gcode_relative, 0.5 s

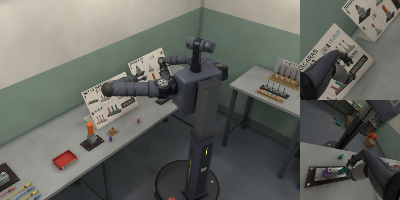R 508 -76 106, -6 0 -100, -98 19 6, 9, tips 15 36 124, 23 60 125, 6 59 124, -11 43 56, -22 42 51. L 468 280 169, 0 -1 -100, -100 0 0, 31, tips 15 -24 125, 24 -70 125, 7 -70 125, -10 -41 66, -22 -39 60. Base. Camera -1287 996 1494, 72 -36 -59, -45 -89 0

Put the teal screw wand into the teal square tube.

T1 G91 G1 X-0.8 Y-1.5 Z-5.9 A0.4 B-0.5 C-29.1 S0.0
